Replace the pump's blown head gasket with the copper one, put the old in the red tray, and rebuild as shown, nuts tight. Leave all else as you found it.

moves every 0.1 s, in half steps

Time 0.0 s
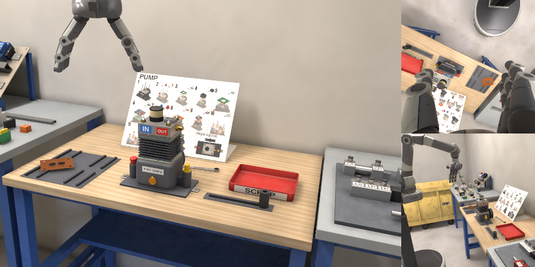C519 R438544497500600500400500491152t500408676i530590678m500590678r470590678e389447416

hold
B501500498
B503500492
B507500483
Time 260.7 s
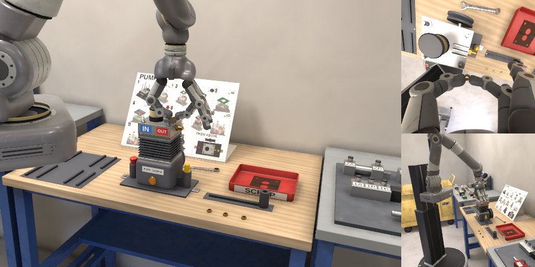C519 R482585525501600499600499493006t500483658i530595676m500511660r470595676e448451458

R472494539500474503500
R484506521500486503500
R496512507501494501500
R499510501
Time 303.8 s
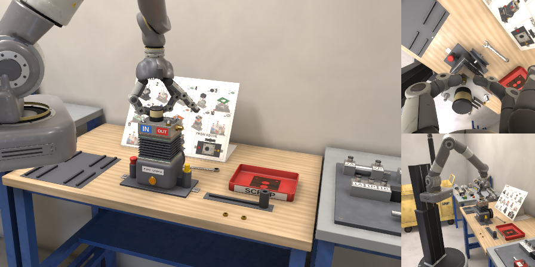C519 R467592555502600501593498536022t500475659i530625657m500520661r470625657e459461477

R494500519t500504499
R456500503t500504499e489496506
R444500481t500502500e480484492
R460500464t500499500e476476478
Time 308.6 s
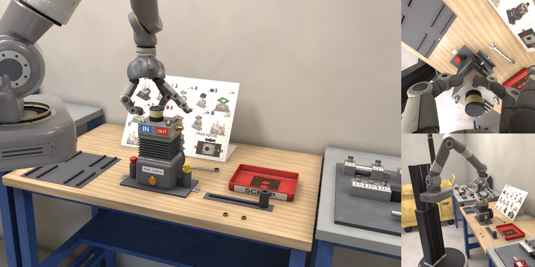C519 R460591553500600500593500536019t500478658i530625657m500520660r470625657e456459477

R522502476
R518504468
R513502485501502499500
R509500514501500496500m500497499
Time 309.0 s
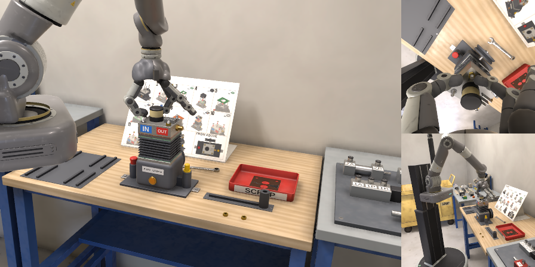C519 R464592549501600501594499535021t500477658i530625657m500521661r470625657e457459474

R506500517501500496500
R503500506m500499500
hold
R500500500
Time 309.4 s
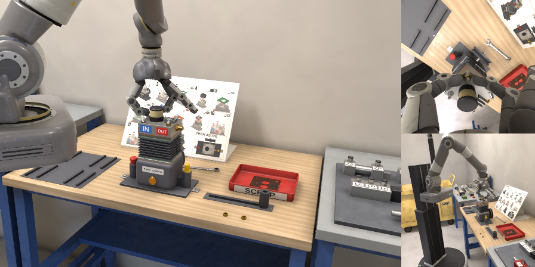C519 R465592551502600501594497535019t500477658i530625657m500520660r470625657e457459475

hold
hold
R512500492499500504500
R521500492497500506500
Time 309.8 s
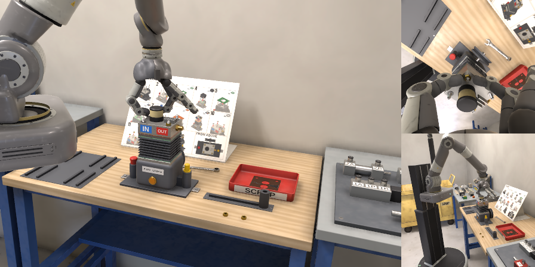C519 R465592551501600501594499535019t500477658i530625657m500520660r470625657e458460474

R510500509
R497500530t500501500
R507500536
R520502532t500503499
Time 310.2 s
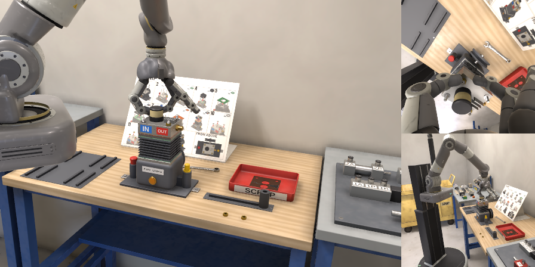C519 R466592555500600500594500535021t500476659i530625657m500520660r470625657e460462477

R492502520
R455502508
R448498485
R469498463t500500501
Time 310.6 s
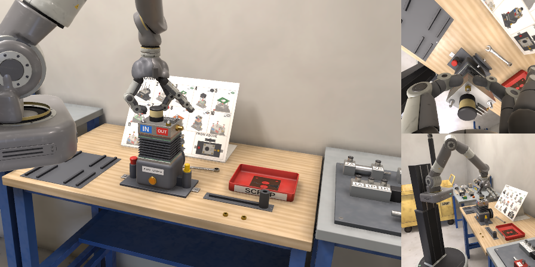C519 R460592557500600500594500535018t500478658i530625657m500520660r470625657e458461479

R500500465t500499500e497490473
R522500479e510500480
R522502476
R521502465m500503501
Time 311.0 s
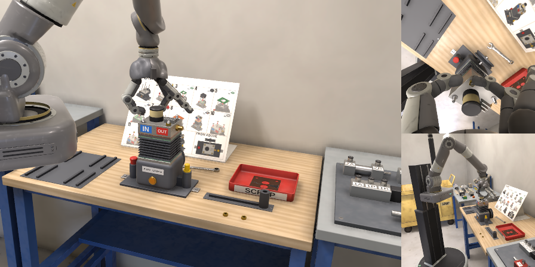C519 R461591553500600501593500536019t500477658i530625657m500519660r470625657e457460475

R531502469
R535502497
R515502528m500499499
R496500537
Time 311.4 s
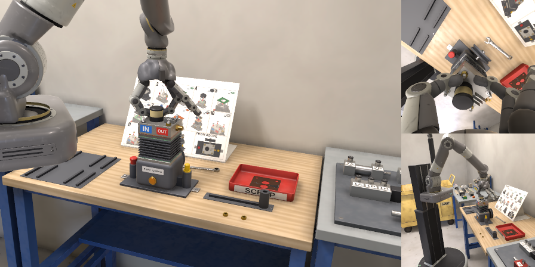C519 R467592551499600500594501535022t500476658i530625657m500521660r470625657e459461474

R507498536t500502500
R520502532
R494502524
R457500512t500505499
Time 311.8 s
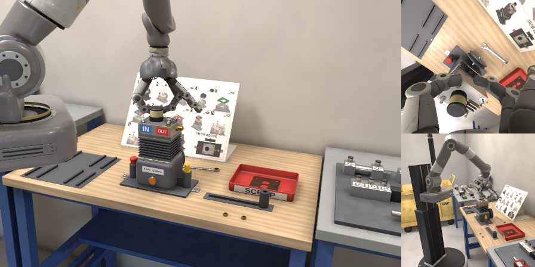C519 R467592558500600500594501535021t500477658i530625657m500520660r470625657e461463479

R448498485t500502499
R467498462e485480475
R500500465t500499500e497488473
R522500479t500499500
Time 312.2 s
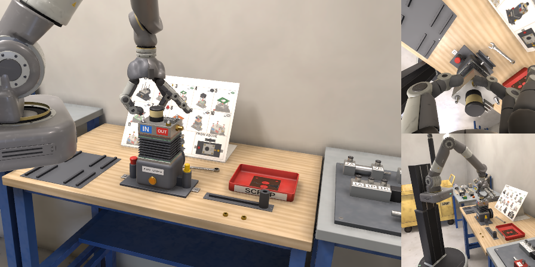C519 R460591553500600501593499535018t500478658i530625657m500520659r470625657e457460476

R520502478m500500501
R520502467
R527502476
R531502504
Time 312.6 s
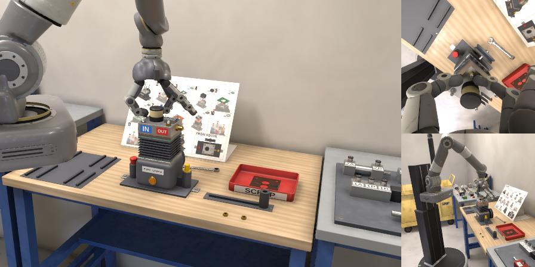C519 R465592548500600500594500535020t500478658i530625657m500521660r470625657e458459473

R517502529
R499500534
R507498536t500502500
R518502533
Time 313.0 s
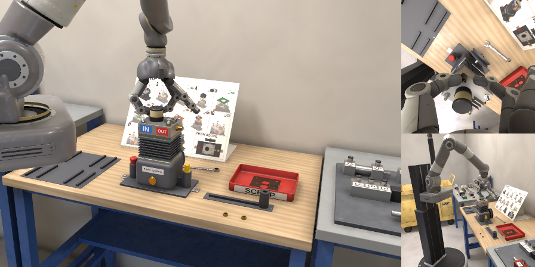C519 R466592555499600500594501535023t500474659i530625657m500520660r470625657e460462477

R494502524t500505499
R457502512
R448498485t500502499
R467498462e485480475
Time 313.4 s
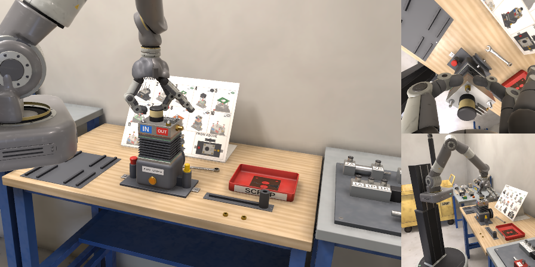C519 R461592557500600500594500535019t500478658i530625657m500520660r470625657e458461479

R500500465t500499500
R522500479t500499500
R520502478
R520500467
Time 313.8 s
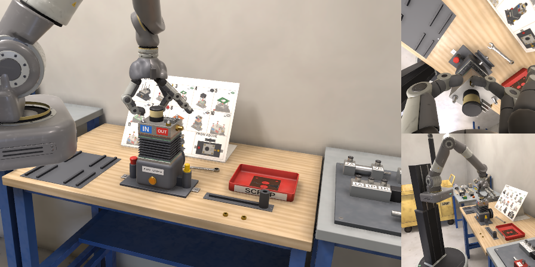C519 R461592553500600501593500537016t500478658i530625657m500517659r470625657e457460475

R523500475500502497500m500504501
R529502483498504496500
R528500485m500505501
R525500482m500507502
